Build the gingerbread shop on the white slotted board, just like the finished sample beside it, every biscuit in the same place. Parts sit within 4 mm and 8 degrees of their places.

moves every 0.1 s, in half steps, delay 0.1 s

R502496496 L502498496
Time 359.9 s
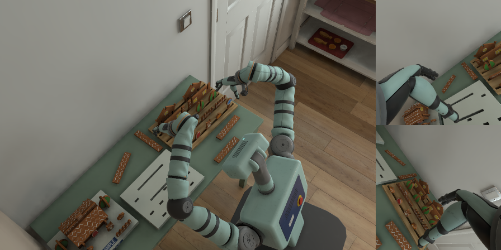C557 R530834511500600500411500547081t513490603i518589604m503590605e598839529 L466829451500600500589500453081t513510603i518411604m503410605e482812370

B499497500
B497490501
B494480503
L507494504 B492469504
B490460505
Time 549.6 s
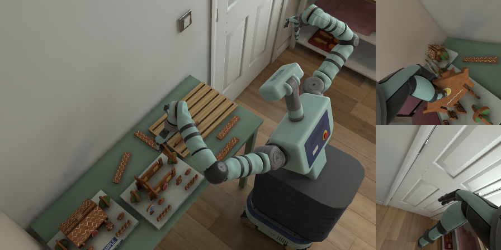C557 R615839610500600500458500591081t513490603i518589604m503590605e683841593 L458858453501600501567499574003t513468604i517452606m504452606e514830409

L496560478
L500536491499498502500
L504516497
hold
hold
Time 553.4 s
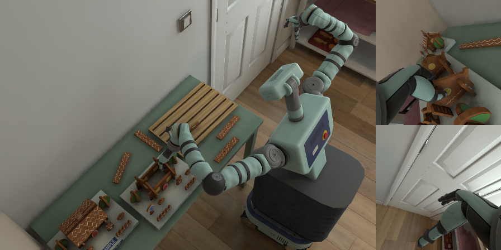C557 R615839610500600500458500591081t513490603i518589604m503590605e683841593 L458888451494600498565505575006t513470605i518451606m503451605e512839404

Lt500502500i500497500m500497500
Lt500506500i500495500m500494500
Lt500506500i500494500
Li500496500
hold
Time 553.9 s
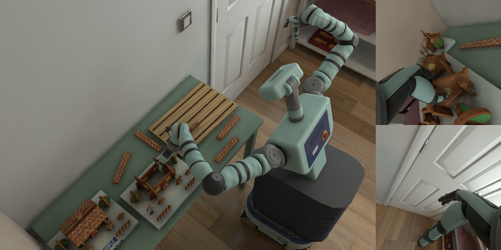C557 R615839610500600500458500591081t513490603i518589604m503590605e683841593 L458888451494600498565505576016t513474605i518446606m503446605e512839404

hold
hold
L503494499
L503482499
L501466498
L499440502498504499500
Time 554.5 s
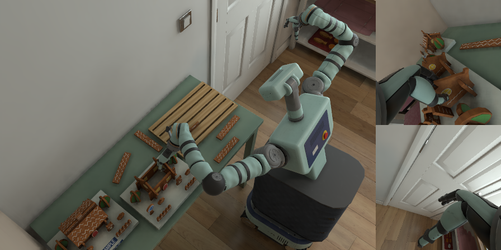C557 R615839610500600500458500591081t513490603i518589604m503590605e683841593 L458887451494600498565506575020t513477605i518444606m503444605e512839404

L495424506498508499500
L476438519500518500500
L458464532500528500500
L451484538500534500500
L448496539500536500500
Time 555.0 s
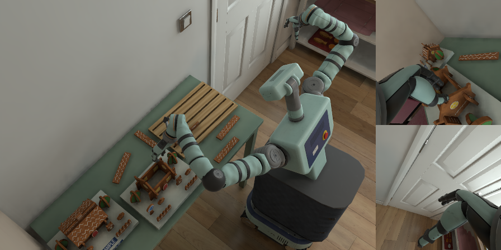C557 R615839610500600500458500591081t513490603i518589604m503590605e683841593 L452872455495600498575505566020t513477605i518444606m503444605e511836407

L448500539500538500500e484496530
L451500538500538500500
L451498538500536500500
L448500539500536500500
L448500539502536501500
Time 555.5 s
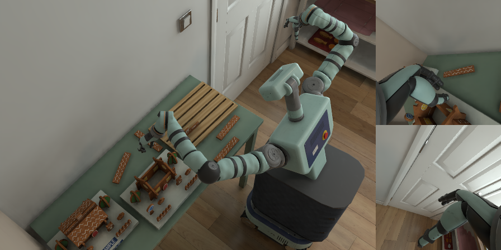C557 R615839610500600500458500591081t513490603i518589604m503590605e683841593 L438872466497600498593504537020t513477605i518444606m503444605e507835415

L448502539502536501500
L452514536502536501500
L458528532502532501500
L472532519502520501500
L489530508
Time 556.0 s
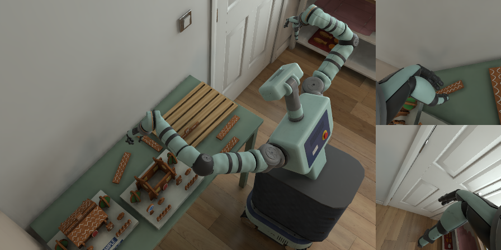C557 R615839610500600500458500591081t513490603i518589604m503590605e683841593 L423877477498600499600502503020t513477605i518444606m503444605e501840426

L500518500
hold
hold
L501498498
B500501500
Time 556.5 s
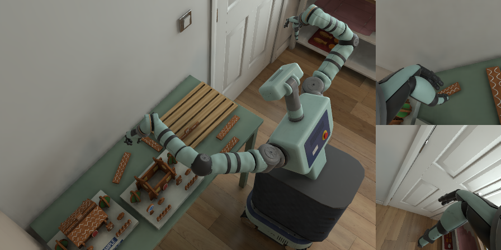C557 R615839610500600500458500591081t513490603i518589604m503590605e683841593 L422880478498600500600502501020t513477605i518444606m503444605e501840425

B497509500
B491523500
B486535500
B484543501
B484544501
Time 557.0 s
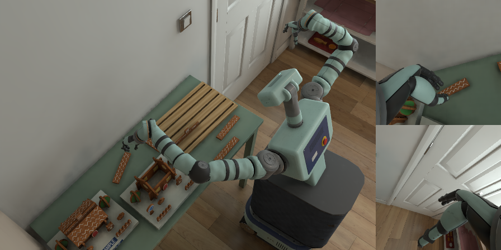C557 R612839599500600500458500591081t513490603i518589604m503590605e681841584 L419880466497600500600503501020t513477605i518444606m503444605e499841416

B486536500
B491524500
hold
hold
hold
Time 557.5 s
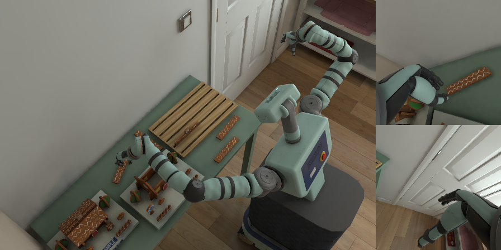C557 R607839584500600500458500591081t513490603i518589604m503590605e676841567 L415881451498600500600502501020t513477605i518444606m503444605e494840400

hold
hold
L500486496
L498474504500502500500
L486474513500512500500
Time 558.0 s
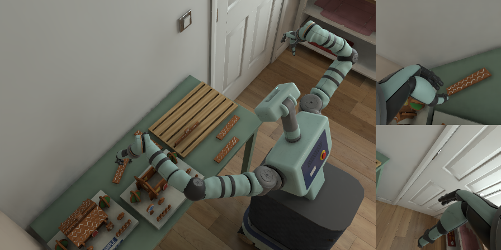C557 R607839584500600500458500591081t513490603i518589604m503590605e676841567 L415879452498600500600502501020t513477605i518444606m503444605e494840400

L472486519500522500500
L463520524499526497500
L459554526499528497500
L467578521500524500500
L477586513502516501500
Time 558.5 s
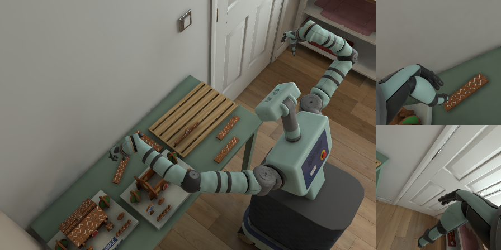C557 R607839584500600500458500591081t513490603i518589604m503590605e676841567 L405887459500600500598500478020t513477605i518444606m503444605e490848411

L488582505502510501500
L496574503
L502554501
L503532499
L503514499
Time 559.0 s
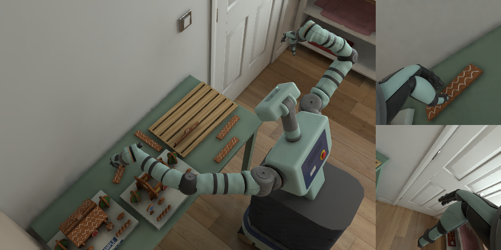C557 R607839584500600500458500591081t513490603i518589604m503590605e676841567 L403905460500600500596500474020t513477605i518444606m503444605e488855412

hold
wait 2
Lt500501500i500499500m500501500
Lt500508501i500490501m500507495
Lt500520501i498478501m501518480
Lt500526500i496471499m502519466
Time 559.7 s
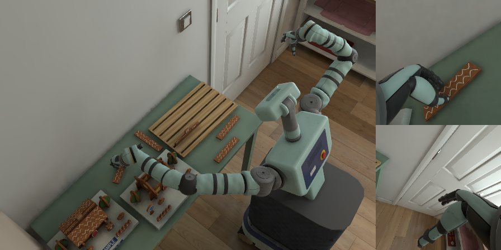C557 R607839584500600500458500591081t513490603i518589604m503590605e676841567 L403906460500600500596500474027t513484606i517435607m504453599e488856412

Lt500526498m501511469
Lt500518497i497487497m501503478
hold
hold
Lm500499497
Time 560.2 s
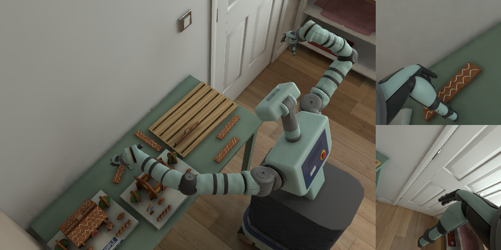C557 R607839584500600500458500591081t513490603i518589604m503590605e676841567 L403906460500600500596500474059t512510603i513412604m505464565e488856412

Lt500492500i499506501
Lt500488497i499511497
Lt500485491i500511495
Lt500487487i500511488
Lt501489490i501510489
Lt500496494i501509492
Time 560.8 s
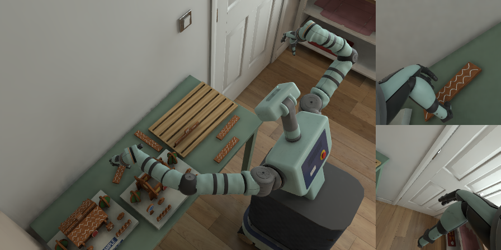C557 R607839584500600500458500591081t513490603i518589604m503590605e676841567 L403906460500600500596500474035t513493594i513428597m505463563e488856412

Lt500497498i500503497
Lt500497499i500500499
L503500499t500494499i500501499m500500499
L504508502500502500500t500499500i500501500e498502512
L505516503t500499500i500503500
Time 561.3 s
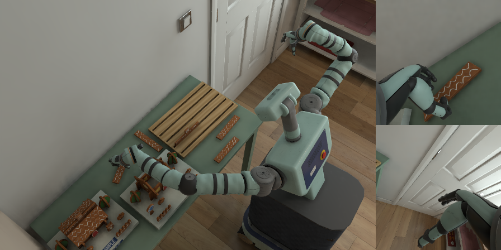C557 R608839584500600500458500591081t513490603i518589604m503590605e676841567 L403907460500600500596500473024t513485590i513434591m505463562e488856412

L504522502t500497499i500505499m500500498
L503522499t500501500i500501500m500500501
L503518499i500499500
L503512499m500500501
hold
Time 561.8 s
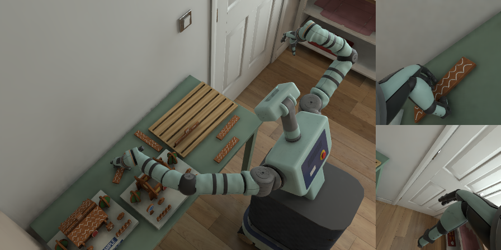C557 R607839584500600500458500591081t513490603i518589604m503590605e676841567 L403913461500600500596500473025t513486590i513435591m505463563e487859413

hold
Lt500498500i500502501
Lt501495500i501505501
hold
Li501505500
Li500505500
Lt500502499i500502499
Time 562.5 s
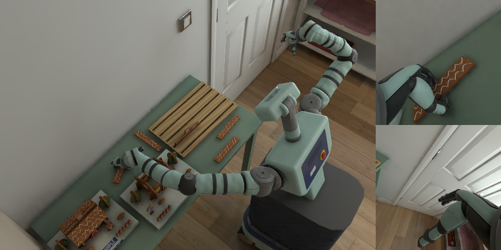C557 R607839584500600500458500591081t513490603i518589604m503590605e676841567 L403913461500600500596500473019t514483591i514440592m505463562e487859413

Lt499499499i500503498m500500498
Lt500496499i501505498m500500497
Lt500495499
Lt501494499i501506499m500500497
hold
Li501507498m500500497
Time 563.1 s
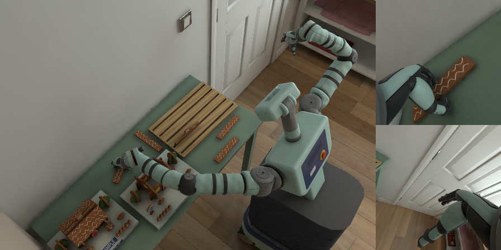C557 R608839584500600500458500591081t513490603i518589604m503590605e676841567 L403913461500600500596500473018t514482590i514441591m505463558e487859413

Lt500494498
L503490499m500500497
L503482499
L504474497
L505466498498500499500m500500498
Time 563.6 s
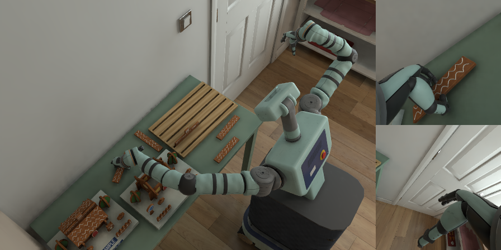C557 R607839584500600500458500591081t513490603i518589604m503590605e676841567 L403910461500600500596500473017t514482591i514441592m505463555e487857412

L508446497497502496500
L517430493497506494500
L534422486493512487500
L550424481490516481500
L558436479488520476500
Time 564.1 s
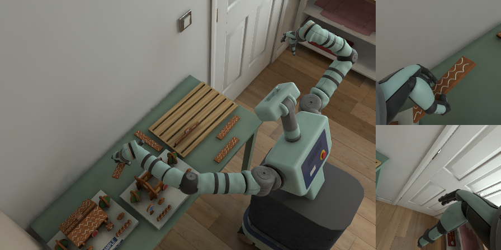C557 R607839584500600500458500591081t513490603i518589604m503590605e676841567 L409895459507600496594492467017t514482591i514441592m505463553e489852411

L560450475487522473500
L560456475487522473500e505474498
L560458475485522472500
L564456477485522472500
L561462478486520475500
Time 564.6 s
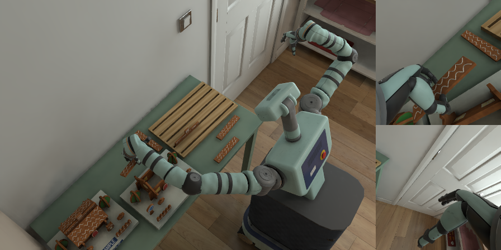C557 R607839584500600500458500591081t513490603i518589604m503590605e676841567 L426882452528594480580466451017t514482590i514441592m505463553e491844407

L557484478488518476500
L548508482489516478500
L529524488491510486500
L512528495497504494500
L505516498
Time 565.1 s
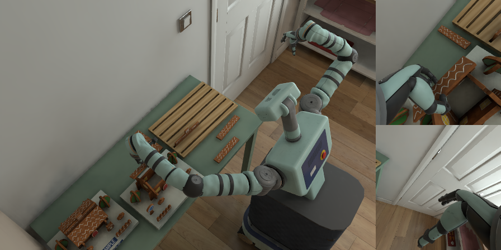C557 R607839584500600500458500591081t513490603i518589604m503590605e676841567 L437882447539586467566449445017t514482591i514441592m505463553e492842404

L503504499
hold
hold
L504504497501498498500
L506510497499496497500
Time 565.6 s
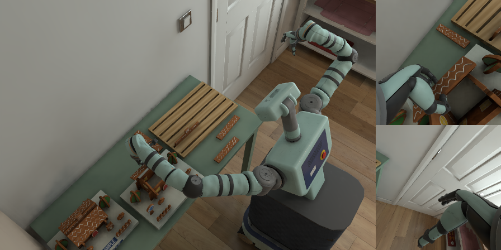C557 R608839584500600500458500591081t513490603i518589604m503590605e676841567 L438885447540585467566448445017t514482591i514441592m505463553e492844403

L507510495
L508508493
L507504495
L505502496
hold
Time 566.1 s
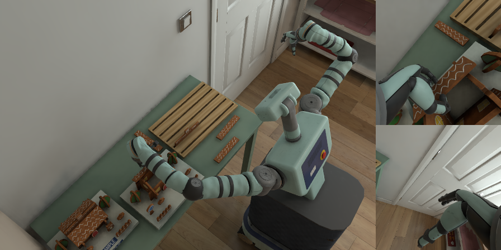C557 R608839584500600500458500591081t513490603i518589604m503590605e676841567 L439887446541585467566447446017t514482591i514441592m505463553e492844401

L503500499t500496499i501506498
Lt500499500i500502500
Lt500501500i500499500
Lt500502500
Lt500502500i500498500
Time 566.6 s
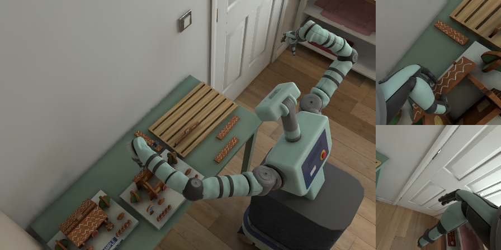C557 R607839584500600500458500591081t513490603i518589604m503590605e676841567 L439888446541585467566447446019t514483591i514439592m505463553e492845401

Lt500503500i500498500
Lt500503500i500497500
Lt500502500
L503494499i500497500m500500501
L499486502t499501500i499498499m500501505
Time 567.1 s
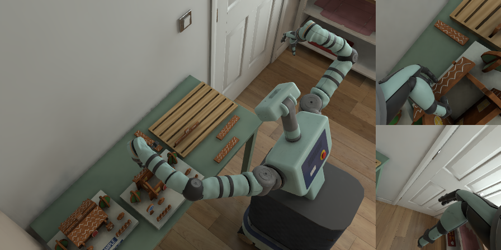C557 R607839584500600500458500591081t513490603i518589604m503590605e676841567 L439888446541585467566447446024t514486591i514436592m505463553e492845401

L495472504m500500505
L504452509502500501500m500500505
L520438517503500504500m500500505
L550458533505500507500
L580490550508500511500
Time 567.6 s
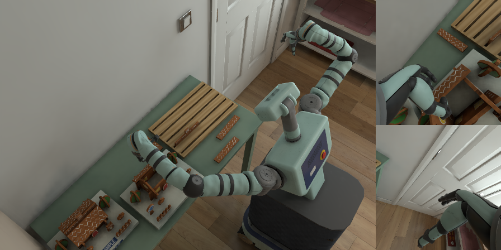C557 R607839584500600500458500591081t513490603i518589604m503590605e676841567 L443877451539587469568451445025t513487591i513434591m505464561e494840401

L589510558510498512500e516488465
L590516560512498511500
L590518560512500511500
L590518560511500510500
L590518560511498510500
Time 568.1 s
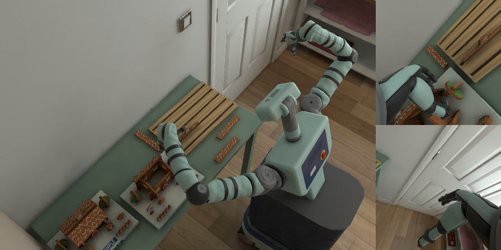C557 R608839584500600500458500591081t513490603i518589604m503590605e676841567 L465882467528593477573463442025t513487591i513434591m505464562e497839394

L590518560511498513500
L592518561511500513500
L590518560511500510500
L590518560511500510500
L590518560512500511500
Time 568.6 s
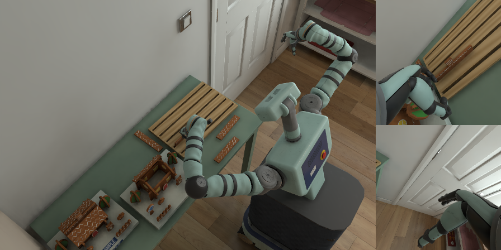C557 R608839584500600500458500591081t513490603i518589604m503590605e676841568 L492888486516598487577479440025t513487591i513434591m505464562e495836403

L589516559511500513500e497478575
L589516558510500512500
L591518559512500511500
L589520559512498511500
L589518559510498512500
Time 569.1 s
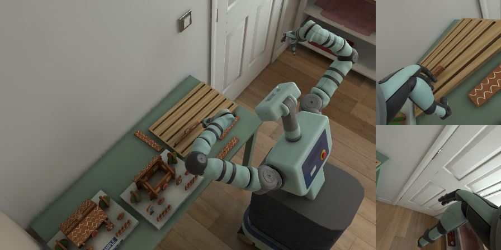C557 R608839584500600500458500591081t513490603i518589604m503590605e676841567 L514893502505600496579494439025t513487591i513434591m505464562e496830421

L587518559510500512500
L578528549511500510500
L563538539510500507500
L537538524506500505500
L514532507
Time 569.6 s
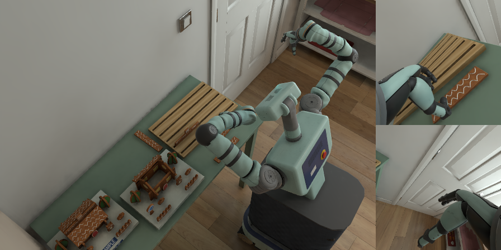C557 R608839585500600500458500591081t513490603i518589604m503590605e676841567 L534903517494600504580507440025t513487591i513434591m505464562e507827454

L504518497
hold
hold
hold
hold
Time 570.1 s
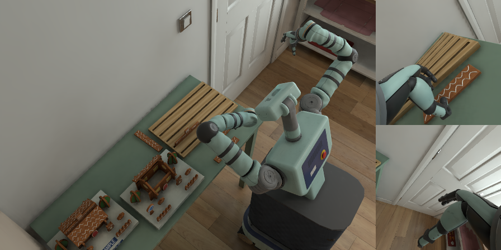C557 R608839585500600500458500591081t513490603i518589604m503590605e676841567 L535906517494600504579507440025t513487591i513434591m505464562e507829456

hold
L499498497
L497498496
hold
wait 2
L502504496
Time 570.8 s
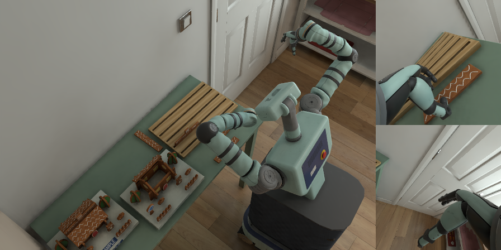C557 R608839585500600500458500591081t513490603i518589604m503590605e676841567 L534906517494600504580507440025t513487591i513434591m505464562e507829456

L505514496
L502520496
L501524498
L501522498
L502516496
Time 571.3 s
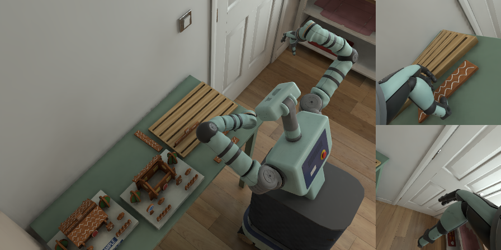C557 R608839585500600500458500591081t513490603i518589604m503590605e676841567 L535911517494600504580507440025t513487591i513434591m505464562e507833458

L502506496
hold
L499498497t501498500i500503500
Lt501496500i501505500
hold
Li501505500
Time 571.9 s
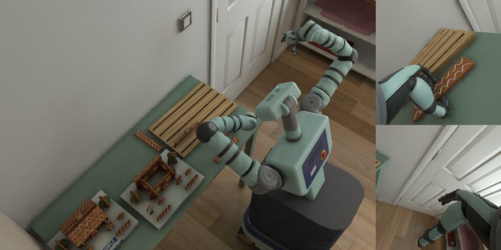C557 R608839585500600500458500591081t513490603i518589604m503590605e676841567 L535913517494600504579507440021t513484590i514438591m505464562e506834459

Lt500498500i500505500
Lt500499500i499500500
Lt500501500i500501500
Lt500498499i501503498m500500498
Lt500496499i501506498m500500497
hold
Lt501494499i501507499m500500497
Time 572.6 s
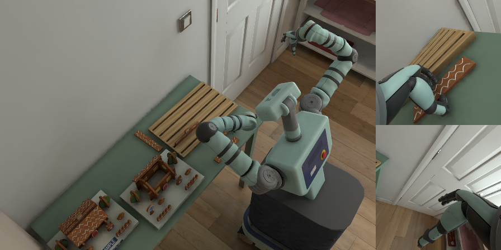C557 R608839585500600500458500591081t513490603i518589604m503590605e676841567 L535913517494600504580507440018t513483590i514441591m505464560e506834459

Lm500500497
Li501507498
L501490498m500500497
L501482498
L501474498
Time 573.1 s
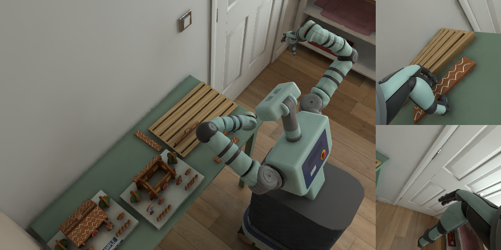C557 R608839585500600500458500591081t513490603i518589604m503590605e676841567 L535912517495600504580507440017t514482591i514441592m505464556e507833459

L500466496t500494498m500499498
L495448493
L487428486499500497500
L469420473497502496500
L450422458496502495500
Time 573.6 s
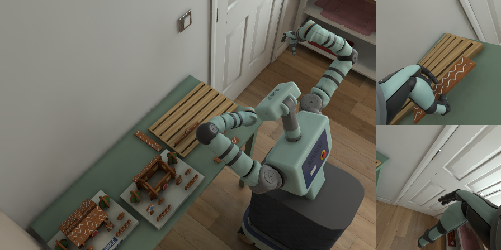C557 R608839585500600500458500591081t513490603i518589604m503590605e676841567 L533900515495600504580506440018t514482591i514441591m505463553e506826451

L434438445495500493500
L424456438495500493500
L419466435492500494500
L417468434492500494500
L418470433493500492500
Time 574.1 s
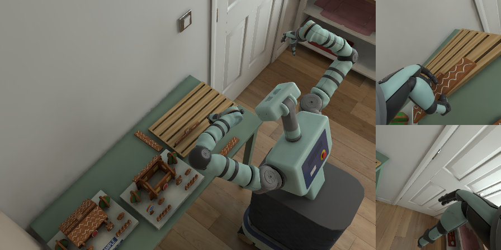C557 R608839584500600500458500591081t513490603i518589604m503590605e676841567 L513885499502600499579497439018t514482591i514441591m505463553e498827415

L418470433493502492500
L418470433492502494500
L419470435492500494500
L419470435492500494500
L419470435493500492500
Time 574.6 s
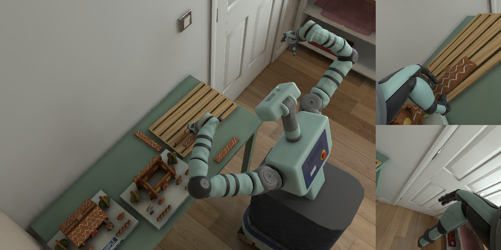C557 R608839584500600500458500591081t513490603i518589604m503590605e676841567 L490877481510599493577487438018t514482591i514441592m505463553e499834393

L419470435493500492500
L420470433494500495500
L420468433494500495500
L419468435492502494500
L420470436492502494500
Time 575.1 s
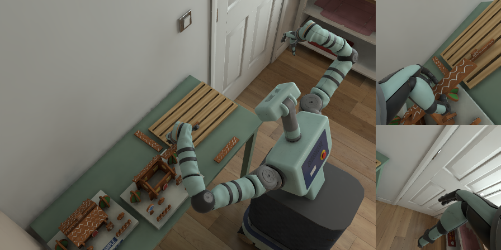C557 R608839584500600500458500591081t513490603i518589604m503590605e676841567 L467869462518598487576478438018t514482591i514441592m505463553e502837385

L420472436492500494500
L420486436492500494500
L423506440492500494500
L444538455495500497500
L466564474496500500500e496514498
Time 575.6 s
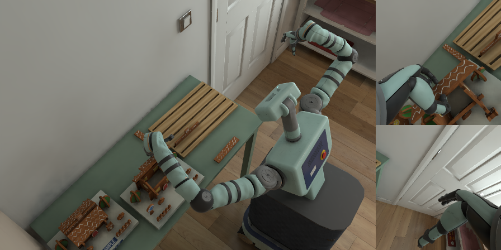C557 R607839584500600500458500591081t513490603i518589604m503590605e676841567 L447866446525595481573469439018t514482591i514441592m505463553e500839387

L484556487
L497536496
L503516499
L504502500
hold
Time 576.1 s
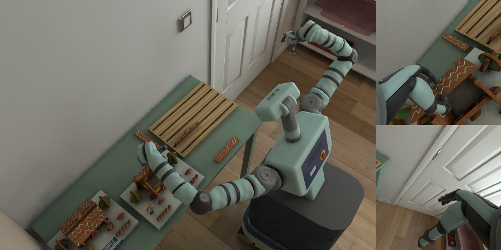C557 R607839584500600500458500591081t513490603i518589604m503590605e676841567 L442879443525595479573467440018t514482591i514441592m505463553e500841386

hold
hold
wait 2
L504496500
hold
Lt499494498
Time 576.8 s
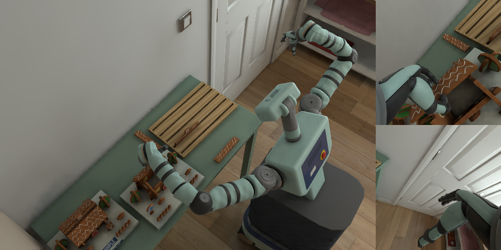C557 R607839584500600500458500591081t513490603i518589604m503590605e676841567 L443879443525595479573468440018t514482591i514441592m505463553e500841386

hold
hold
L498494499512498495500
L497492501522494489500
L501498498515496492500
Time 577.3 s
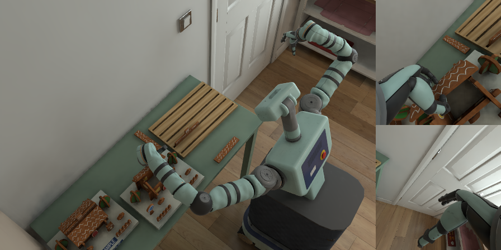C557 R607839584500600500458500591081t513490603i518589604m503590605e676841567 L442878443528595485573469439017t513482591i514441592m505463553e500842385

L505508494
L507510495
L506508497
L505506496
L505504496
